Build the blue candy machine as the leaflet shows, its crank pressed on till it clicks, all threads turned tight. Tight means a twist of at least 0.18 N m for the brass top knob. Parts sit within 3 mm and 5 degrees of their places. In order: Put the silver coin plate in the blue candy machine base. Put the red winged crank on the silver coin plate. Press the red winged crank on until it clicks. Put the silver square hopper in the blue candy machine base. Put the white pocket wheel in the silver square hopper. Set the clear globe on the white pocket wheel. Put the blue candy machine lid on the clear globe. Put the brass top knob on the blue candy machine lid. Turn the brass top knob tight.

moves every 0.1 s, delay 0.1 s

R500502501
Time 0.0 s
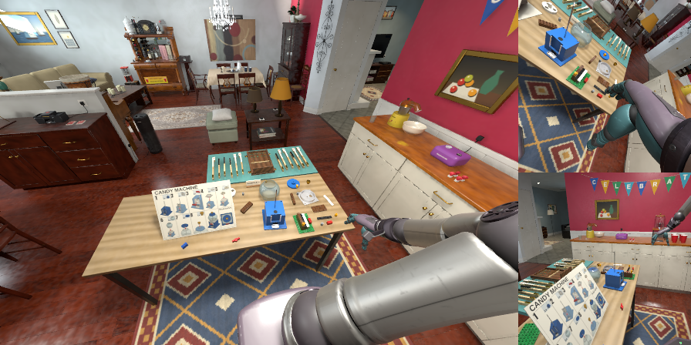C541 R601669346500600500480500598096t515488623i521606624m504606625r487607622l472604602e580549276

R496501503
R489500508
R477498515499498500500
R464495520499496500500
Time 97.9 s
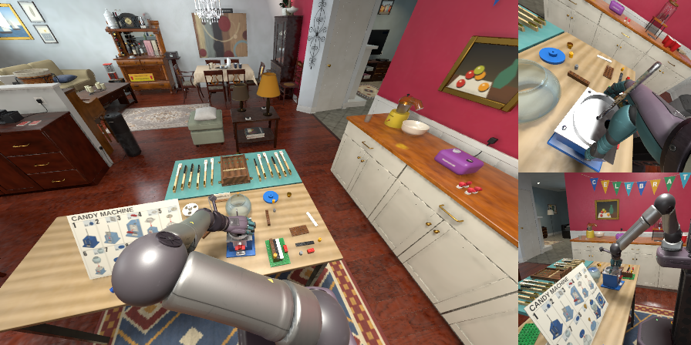C541 R479681360503597522598492518096t515474616i522603624m505604625r487599623l472596606e460573278

Rt500498498m499511493
Rt501502502r500509495
Rl500502498
Rt500503502l500501499
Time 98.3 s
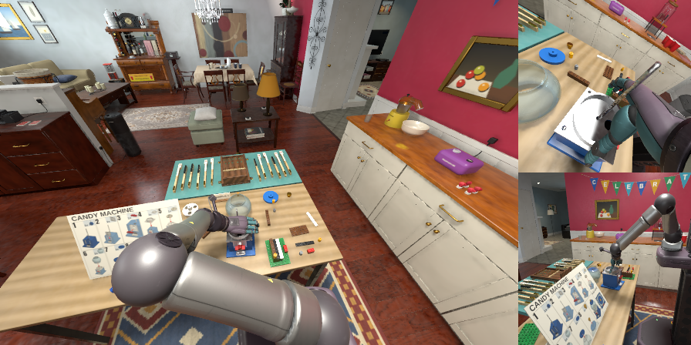C541 R479681360504597522598492518096t515473615i522620615m504620616r487620613l472617593e460574278

hold
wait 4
R501493497
R501483495500499500500
R500471493501496501500
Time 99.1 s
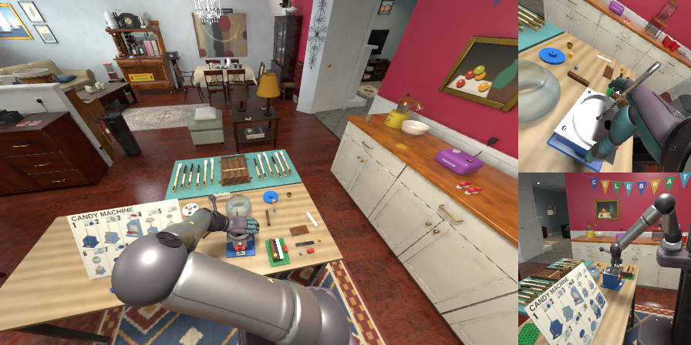C541 R479681360504597522598492518096t515474615i522620615m504620616r487621613l472616593e461573277

R500461493501491503500
R497451495502485505500
R496445499502480506500
R491449508502477507500
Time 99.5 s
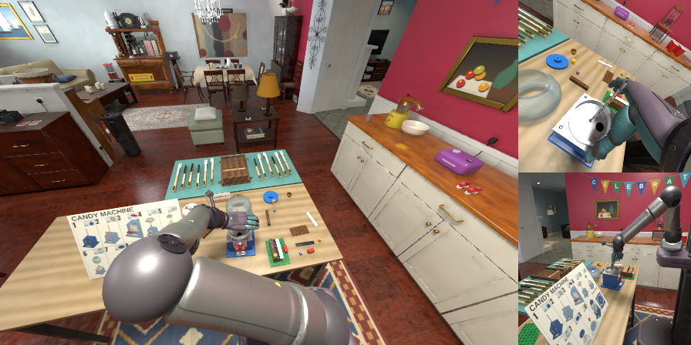C541 R478669358499597523596495527096t515474615i522620615m504620616r487621613l472616593e468563271

R485460518501476508500
R476476531501475508500
R468489542501474508500
R460503548501473507500
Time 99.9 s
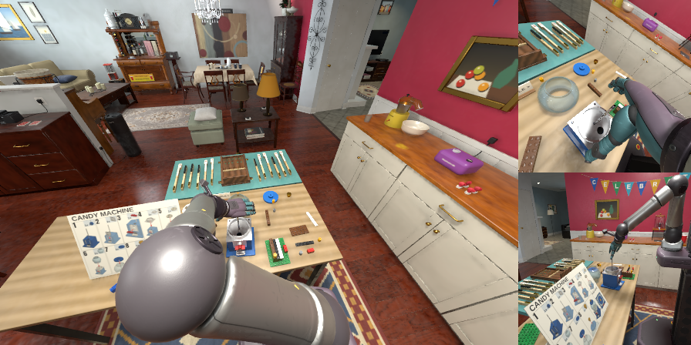C541 R473654363484596522585502552096t515474615i522620615m504620616r487621613l472616593e481551269

R455512550501473507500
R452520549502473506500
R451525548502473505500
R449529545503473505500
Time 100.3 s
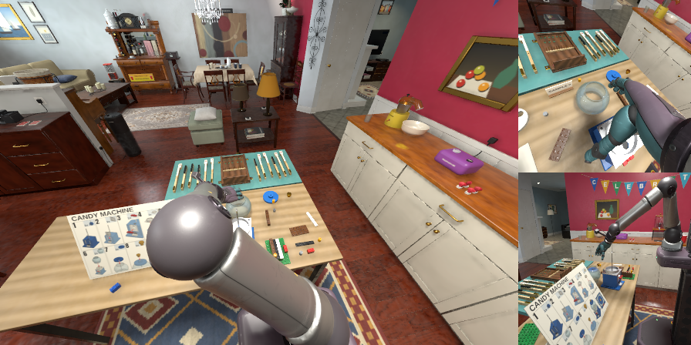C541 R458656379471594516564507576096t515474615i522620615m504621616r487621613l472616593e480553282

R448531542503474505500
R447533539503474505500
R446535537503474504500
R445537534503474504500
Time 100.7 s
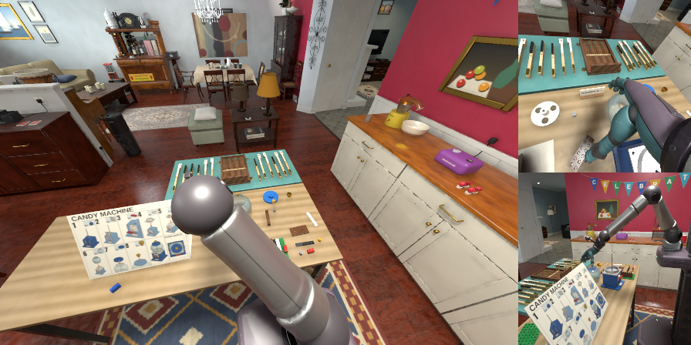C541 R439665393463593508537507592096t515474615i522620615m504621616r487621613l472616593e478561300

R445539531503474504500
R445542527503473505500
R447543523504474505500
R454543517504477505500
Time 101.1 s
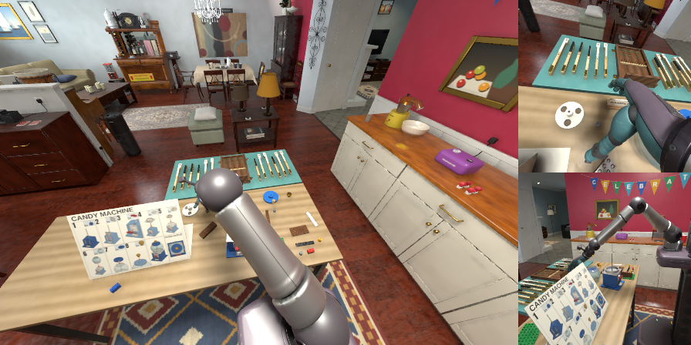C541 R420678403459591498507505600096t515474615i522620615m504621616r487621613l472616593e480575320

R463541510504482505500
R475535504502488504500
R484527500
R492517498
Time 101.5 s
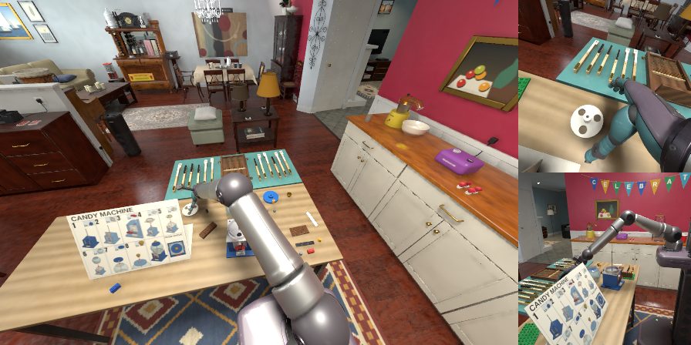C541 R405692408456589492482500598096t515474615i522620615m504621616r487621613l472616593e484595335

hold
R500503498500500500500
R501501499
hold
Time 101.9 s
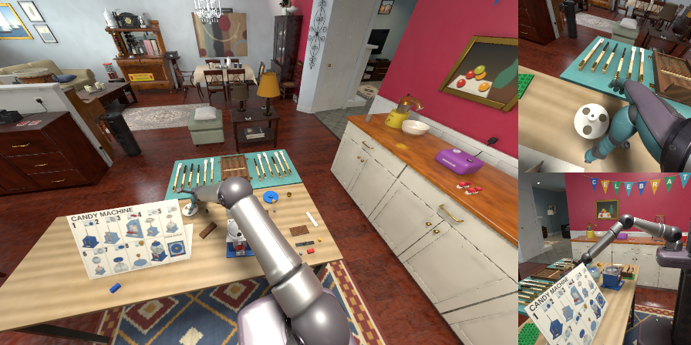C541 R404695408456589491481500598096t515474615i522620615m504621616r487621613l472616593e484597336

hold
Ri500499501
Rt500503502i500496503m501498502r500491503l500499500
Rt501507505i501491506m502493505r500459504l501479512
Rt501511507i502489507m502489507r502426479l504444508
Rt500511506i502490506m502488507r503433454l507427480
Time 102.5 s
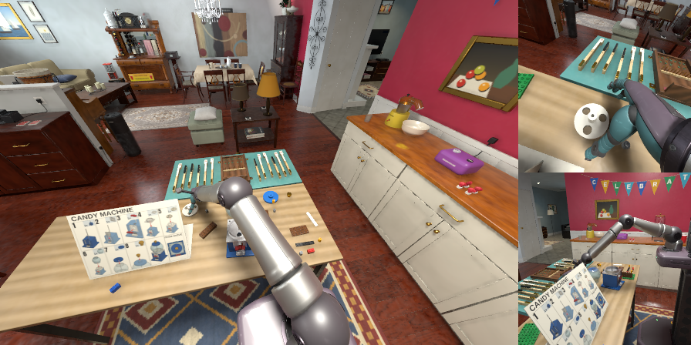C541 R404695407456589491481500598096t516478618i522614620m505616620r487594618l472604602e484597336

Rl505447456
Rl503480461
Rt500502501l501498483
Rr500500494l501500494
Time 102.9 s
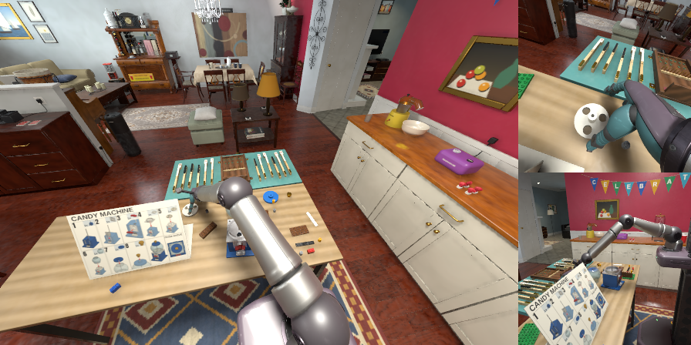C541 R404695407456589491481500598096t515487623i524606624m507606625r490540571l478539563e484597336

R500503499t500512502i500488501m500488500r500500495
R498507499t500513501
R496512499t500515501i500487500m500489500
R494514498t500511500i500489500m500488500
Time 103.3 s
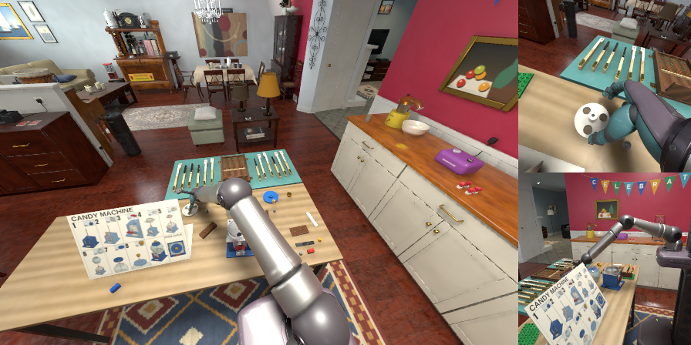C541 R403697407456589491481500598081t516499625i524594625m507596625r490540566l479539560e483598336

R494516498t499512500i500488500m500488500
R493516497t499512500i500488500m500488500
R494515498t500511500i500488500m500488500
R494514498t500510500i500495500m500489500
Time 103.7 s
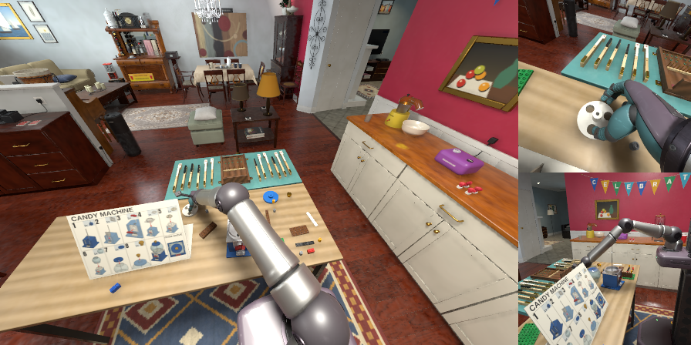C541 R401702407456589491481501598053t515513625i524580625m506582625r490540566l479539560e481603336

R496511499t500502500i500495500m500495500
Rt500502500i500497500m500496500
R499503499i500498500
Rt501509498i500496499m500495498r500500498l500501498
